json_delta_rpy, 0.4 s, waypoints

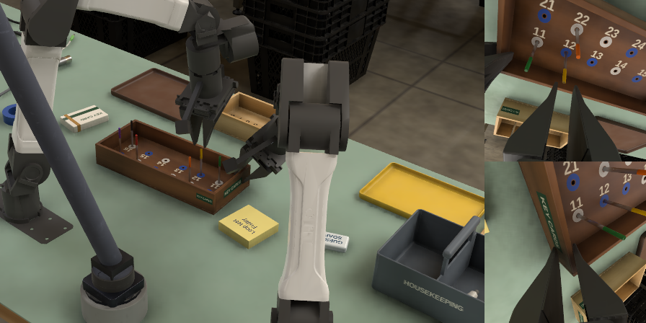R 375 56 38, 11 56 -82, -10 83 55, 18. L 346 136 92, 22 7 -97, -28 96 0, 18. Camera -612 -701 875, 66 51 -54, 63 -77 5

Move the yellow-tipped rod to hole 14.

{"right": {"position": {"x": 0.0, "y": 0.1, "z": 0.0}, "grip": 0.22}, "left": {"position": {"x": -0.2, "y": -2.2, "z": -26.9}, "rotation": {"roll": 0.1, "pitch": 0.2, "yaw": -0.4}}}
